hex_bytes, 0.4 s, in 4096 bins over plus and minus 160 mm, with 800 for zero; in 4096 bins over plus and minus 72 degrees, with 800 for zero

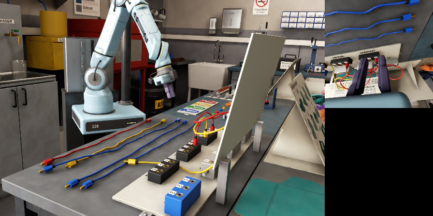R 52 243 1220, 34 92 -17, 47 -1 88, 21. Camera 393, 1 24 97, 100 -4 0

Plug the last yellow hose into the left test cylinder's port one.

88780E81A7B076C73FB39
